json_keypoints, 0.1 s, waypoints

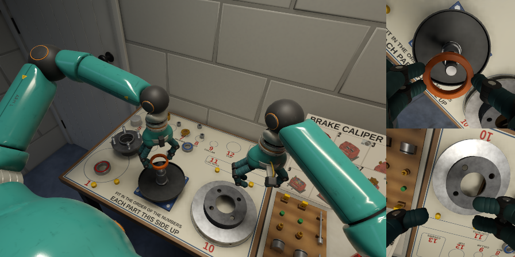R 416 -303 216, -1 0 -100, -33 94 0, 45, tips 0 -32 130, 12 30 130, -12 31 130. L 406 -4 165, 0 1 -100, 76 -65 0, 52, tips 0 33 145, 12 -37 146, -12 -36 146. Base. Camera 40 -269 710, 68 29 -67, 43 -90 5
{"right": {"points": [417.5, -303.3, 335.6, 427.2, -334.2, 215.5, 405.3, -272.5, 215.7], "thumb": [0.0, -32.1, 130.3], "index": [11.5, 30.5, 130.2], "middle": [-11.5, 30.5, 130.2]}, "left": {"points": [405.6, -5.2, 285.3, 433.5, -27.8, 165.2, 378.3, 19.0, 165.4], "thumb": [0.0, 33.0, 145.1], "index": [11.5, -36.9, 146.4], "middle": [-11.5, -36.0, 146.5]}, "base": [0.0, 0.0, 0.000]}

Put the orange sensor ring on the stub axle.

{"right": {"points": [417.0, -303.3, 336.0, 427.4, -334.8, 215.9, 404.3, -271.8, 216.1], "thumb": [0.0, -32.9, 129.1], "index": [11.5, 31.0, 130.0], "middle": [-11.5, 30.4, 130.0]}, "left": {"points": [406.3, -4.9, 285.4, 428.6, -23.0, 165.3, 384.2, 14.6, 165.5], "thumb": [0.0, 16.8, 140.6], "index": [11.5, -22.6, 143.7], "middle": [-11.5, -21.9, 143.6]}, "base": [0.0, 0.2, 0.000]}
